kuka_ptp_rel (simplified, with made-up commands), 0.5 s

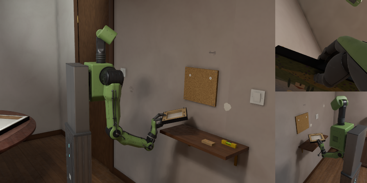R joints -3 -3 70 87 -20, 460 -154 1001, 85 -23 46, -41 23 88, 16, tips 16 34 124, 24 64 126, 6 64 125, -10 42 56. Torso joints 756. Base. Camera -485 -1618 1517, 44 88 -19, 90 -44 2

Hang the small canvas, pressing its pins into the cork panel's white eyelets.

PTP_REL {A1 1.80, A2 3.70, A3 14.81, A4 -13.44, A5 -31.38}
GRIP(0.5)
